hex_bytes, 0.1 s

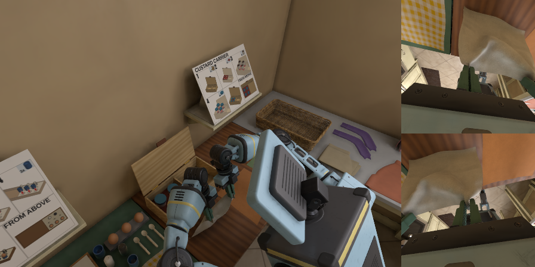R 136 919 673, 25 94 -23, 67 0 74, 9. L 38 919 559, 26 94 -22, 66 -1 75, 2. Base. Camera 1141, 0 65 76, 100 0 0

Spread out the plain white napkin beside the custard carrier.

7957FE7BD800800800F3F78F8087C4800800800FFF800800800
